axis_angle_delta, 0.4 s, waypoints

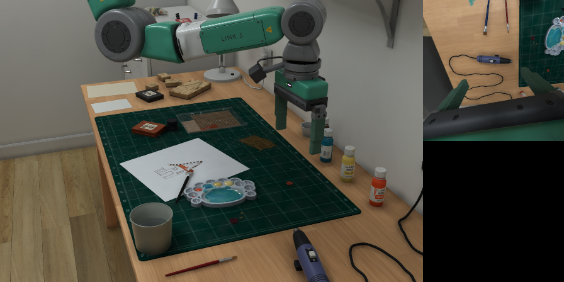R 360 -320 348, 0 0 -100, -10 100 0, 110. Camera -75 -1116 775, 28 85 -44, 95 -32 -2

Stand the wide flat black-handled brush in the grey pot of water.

position: -5.8 14.3 -7.3; rotation: -0.01 0.00 1.00 18.1
